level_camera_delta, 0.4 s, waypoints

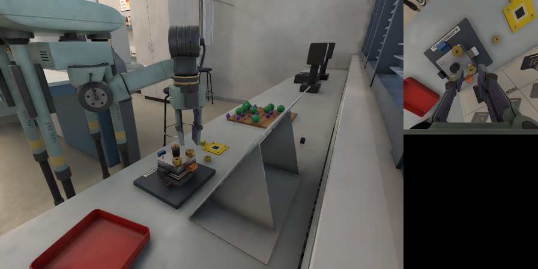R -39 242 509, 0 100 0, 94 0 34, 30. Base. Camera 386, 0 42 91, 100 1 0

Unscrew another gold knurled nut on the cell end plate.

R500530499500494500500 B500500500
